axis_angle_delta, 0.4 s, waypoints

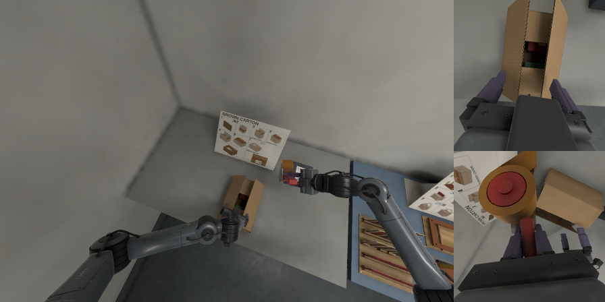R 444 -269 330, 36 58 -73, -90 1 -43, 26. L 319 -44 199, 38 -18 -91, -43 -90 0, 94. Base. Head 0 63. Camera 223 0 1034, 45 0 -89, 0 -100 0

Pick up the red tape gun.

right position: 9.0 11.2 -1.2; rotation: 0.67 0.37 -0.64 26.4; gripper: 1.0
left position: 0.0 0.0 0.0; rotation: -0.99 0.13 -0.05 0.1
base: 0.0 0.0 0.0
